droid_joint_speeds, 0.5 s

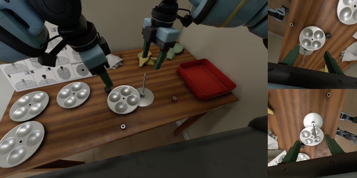R joints 130 36 -84 98 107 -95 -44, 498 -139 221, -6 14 -99, -95 -32 1, 69. L joints 123 23 -73 107 95 -98 14, 452 33 220, 7 -14 -99, 95 32 2, 69. Torso joints 377. Base. Camera 197 -14 470, 58 -12 -80, -20 -98 0

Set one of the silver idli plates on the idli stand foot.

[-0.08, -0.33, 0.05, -0.46, -0.02, -0.07, -0.71, 0.37, -0.01, 0.14, 0.02, 0.35, -0.06, 0.05, 0.78, 0.37, 0.000, 0.000, 0.000, 0.000]
